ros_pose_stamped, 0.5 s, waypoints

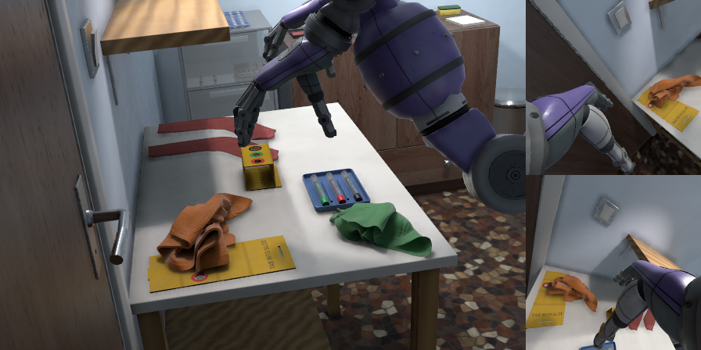R 569 -150 1117, 13 -4 -99, 96 -26 13, 96, tips 15 -12 123, 21 106 124, 4 106 125, -13 107 122. L 575 136 1106, 0 0 -100, -100 0 0, 96, tips 15 12 123, 21 -106 124, 4 -106 125, -13 -107 122. Base. Camera 506 961 1432, 12 -90 -43, -99 -9 -8
right_pose: {position: {x: 0.5692, y: -0.1496, z: 1.1175}, orientation: {x: 0.793, y: 0.606, z: 0.041, w: 0.053}}
right_gripper: {position: 0.0960}
right_thumb: {thumb_x: 0.0150, thumb_y: -0.0120, thumb_z: 0.1231}
right_index: {index_x: 0.0211, index_y: 0.1057, index_z: 0.1242}
right_middle: {middle_x: 0.0040, middle_y: 0.1063, middle_z: 0.1253}
right_ring: {ring_x: -0.0125, ring_y: 0.1067, ring_z: 0.1216}
left_pose: {position: {x: 0.5750, y: 0.1360, z: 1.1062}, orientation: {x: 0.707, y: -0.707, z: 0.001, w: 0.000}}
left_gripper: {position: 0.0960}
left_thumb: {thumb_x: 0.0150, thumb_y: 0.0120, thumb_z: 0.1231}
left_index: {index_x: 0.0211, index_y: -0.1056, index_z: 0.1242}
left_middle: {middle_x: 0.0040, middle_y: -0.1062, middle_z: 0.1253}
left_ring: {ring_x: -0.0126, ring_y: -0.1069, ring_z: 0.1215}
base: {forward: 0.0000, left: 0.0000, turn_left: 0.000}

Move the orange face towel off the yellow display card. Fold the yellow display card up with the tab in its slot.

right_pose: {position: {x: 0.5691, y: -0.1499, z: 1.1171}, orientation: {x: 0.793, y: 0.606, z: 0.041, w: 0.053}}
left_pose: {position: {x: 0.5752, y: 0.1359, z: 1.1061}, orientation: {x: 0.707, y: -0.707, z: 0.000, w: 0.000}}
base: {forward: 0.0100, left: -0.0856, turn_left: 0.194}
